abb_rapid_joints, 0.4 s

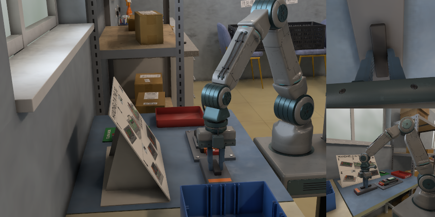R joints -27 18 12 115 -5 47 -46, 402 268 857, 0 0 -100, -100 2 0, 21. Torso joints 392. Base. Camera 646 1450 1432, -7 -95 -31, -100 8 -3
MoveAbsJ [-27.5,18.5,12.3,115.1,-5.2,47.2,-46.1], vmax, fine, tool0;
g_MoveTo 21.0;
Set_torso [392.4];
Set_base [0.0,0.0,0.0];

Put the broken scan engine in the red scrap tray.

MoveAbsJ [-27.4,18.4,12.3,115.2,-5.2,47.1,-46.1], vmax, fine, tool0;
g_MoveTo 56.0;
Set_base [-0.1,0.0,0.0];
